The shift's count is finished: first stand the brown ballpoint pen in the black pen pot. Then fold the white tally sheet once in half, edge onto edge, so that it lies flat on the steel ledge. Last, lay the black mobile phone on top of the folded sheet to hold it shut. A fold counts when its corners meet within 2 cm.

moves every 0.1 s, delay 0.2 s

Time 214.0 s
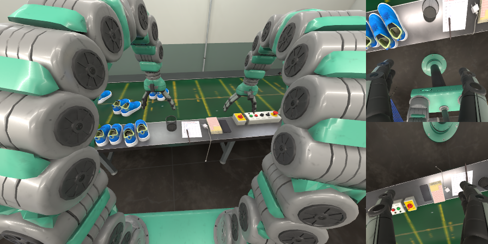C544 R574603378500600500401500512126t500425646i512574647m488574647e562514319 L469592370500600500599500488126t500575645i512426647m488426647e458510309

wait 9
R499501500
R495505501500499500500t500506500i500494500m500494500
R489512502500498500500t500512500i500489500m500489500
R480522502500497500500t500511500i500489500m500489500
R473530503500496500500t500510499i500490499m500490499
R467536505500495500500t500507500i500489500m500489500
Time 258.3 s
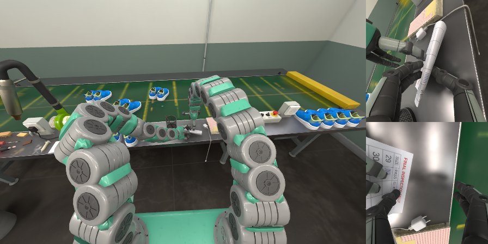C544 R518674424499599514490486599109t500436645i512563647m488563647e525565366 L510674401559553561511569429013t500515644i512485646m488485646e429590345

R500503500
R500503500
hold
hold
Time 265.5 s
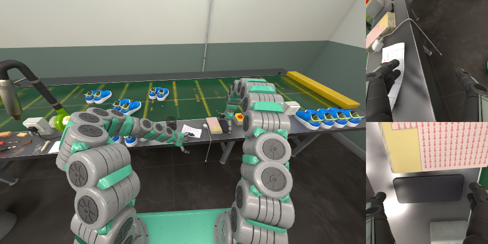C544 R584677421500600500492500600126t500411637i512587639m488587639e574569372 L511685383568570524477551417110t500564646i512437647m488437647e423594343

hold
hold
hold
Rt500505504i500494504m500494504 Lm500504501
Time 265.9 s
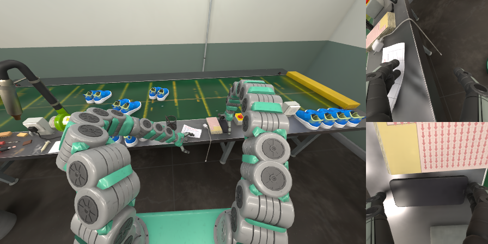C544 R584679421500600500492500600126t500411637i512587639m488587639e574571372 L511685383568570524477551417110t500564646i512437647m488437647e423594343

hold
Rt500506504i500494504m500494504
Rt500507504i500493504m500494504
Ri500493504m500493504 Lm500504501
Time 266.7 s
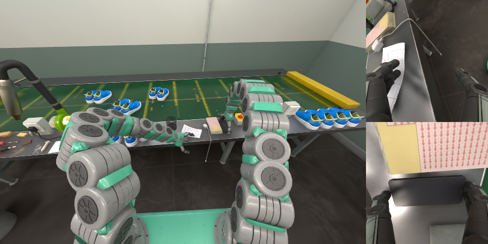C544 R584679422500600500492500600126t500418642i512581643m488581643e574570372 L511685383568570524477551417110t500564646i512437647m488437646e423594343

Rt500501500i500496502 Lm500503501
Rt500510504i500491504m500492504
Rt500520507i500483506m500483506
Rt500529508i500476507m500476507
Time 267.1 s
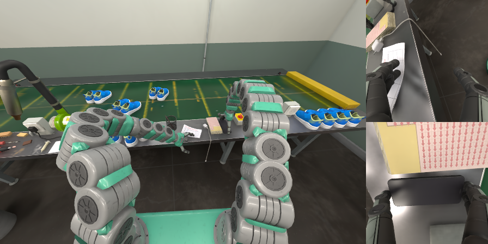C544 R584679422500600500492500600126t500419643i512578644m488579644e574570372 L511685383568570524477551417110t500564646i512437647m488437646e423594343

Ri500476507
Ri500476507m500477507
hold
hold
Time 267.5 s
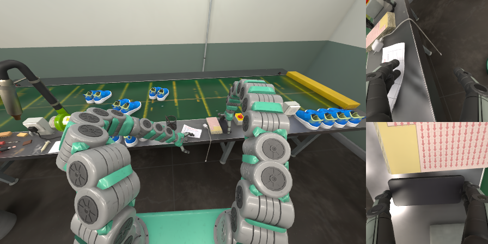C544 R584678422500600500492500600126t500421643i512577645m488577645e574570372 L511685383568570524477551417110t500564646i512437647m488437647e423594343

hold
hold
R500496499
R498488499
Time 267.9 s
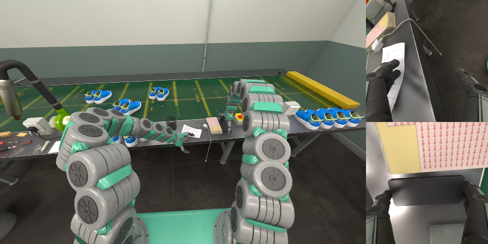C544 R584678422500600501492499600126t500421643i512577645m488577645e574570372 L511685383568570524477551417110t500564646i512437647m488437647e423594343

R495477499500503500500
R491472497500507500500
R486477495500513500500
R482487494499517500500
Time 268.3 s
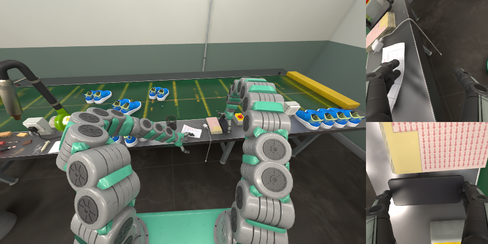C544 R583674421500600500494500600126t500421643i512577645m488577645e573567371 L511685383568570524477551417110t500564646i512437647m488437647e423594343

R481493493499519500500
R480495493499519500500
R480495493500519500500
R481496493500520500500
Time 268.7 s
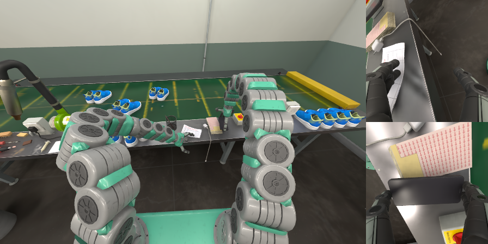C544 R577667419500600500515500599126t500421643i512576645m488577645e568561368 L511685383568570524477551417110t500564646i512437647m488437647e423594343

R481497494500520501500
R481498495500519501500
R482499495500519500500
R482499494500520500500
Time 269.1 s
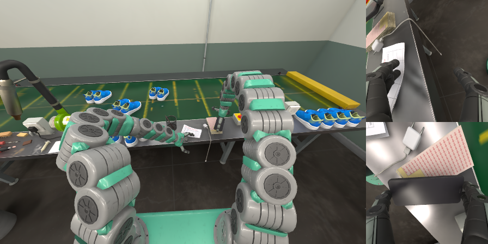C544 R569666416500600500543500590126t500421643i512576645m488576645e561558366 L511685383568570524477551417110t500564646i512437647m488437647e423594343

R482500494499520500500
R482500494499519500500
R482500493500519500500t500528508i500478506m500479506
R482499493500519501500
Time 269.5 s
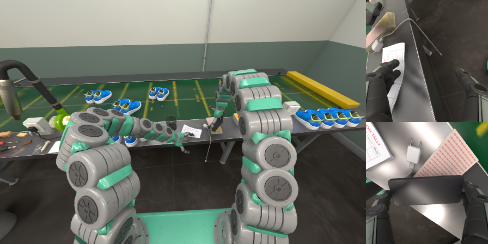C544 R561666414500600500566500575126t500421643i512576645m488576645e555557364 L511685383568570524477551417110t500564646i512437647m488437647e423594343

R481499494500520500500
R481499495500520500500
R481499494500519500500
R482498494500519500500
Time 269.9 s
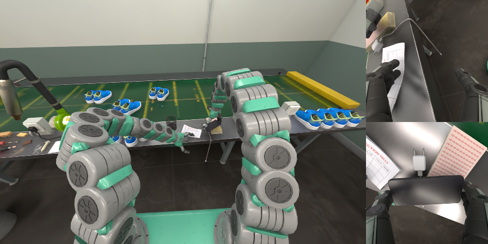C544 R554666411500600500584500554126t500421643i512576645m488576645e549556362 L511685383568570524477551417110t500564646i512437647m488437647e423594343

R482498494500519500500
R482499494500520500500
R481499494500520501500
R481500494500519500500
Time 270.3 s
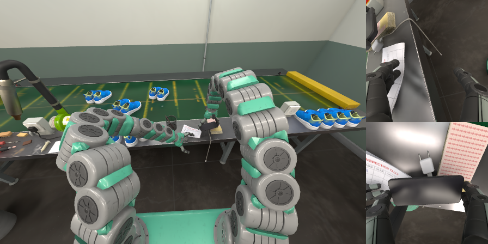C544 R546665409500600500596500529126t500421643i512576645m488576645e542555360 L511685383568570524477551417110t500564646i512437647m488437647e423594343

R476501495499519500500
R470503498499519500500
R460505503500518500500 Lm500502502
R453507507500517501500
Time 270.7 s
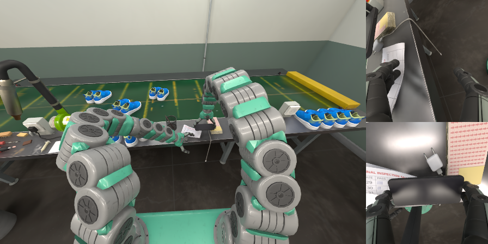C544 R538665407500600500600500501126t500421643i512576645m488576645e535555358 L511685383568570524477551417110t500564646i512437647m488437647e423594343

R458510508500513501500
R469514505500509501500 Lm500504501
R484519501501505500500
R493521498 Lm500504500
